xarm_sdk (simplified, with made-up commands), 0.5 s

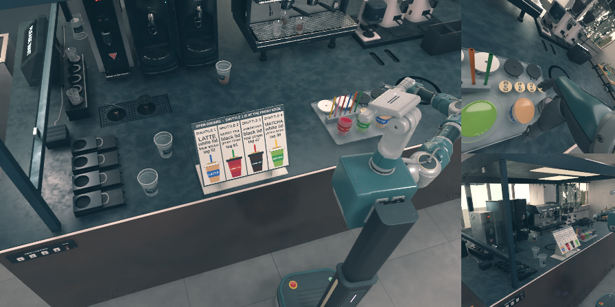R 671 -430 162, 1 1 -100, 90 -44 1, 96, tips 15 -12 123, 24 105 124, 6 106 125, -10 40 66, -21 39 60. Base. Camera -586 578 1438, 63 -10 -77, -15 -99 0
arm.set_servo_cartesian([670.7, -429.8, 161.5, 179.7, -0.6, 64.1])
arm.set_gripper_position(850)
arm.move_thumb(15.1, -12.3, 123.0)
arm.move_index(23.9, 105.4, 124.4)
arm.move_middle(6.1, 106.3, 125.3)
arm.move_ring(-10.0, 39.9, 66.5)
arm.move_little(-21.3, 38.8, 59.8)
base.move(0.0, 0.0, 0.0)

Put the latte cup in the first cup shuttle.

arm.set_servo_cartesian([673.4, -434.5, 113.8, 179.5, -0.3, 63.6])
arm.move_thumb(14.9, -12.0, 123.1)
arm.move_index(23.1, 105.6, 124.3)
arm.move_ring(-9.9, 39.9, 65.8)
arm.move_little(-21.0, 38.8, 59.6)
base.move(-0.1, 0.0, 0.0)
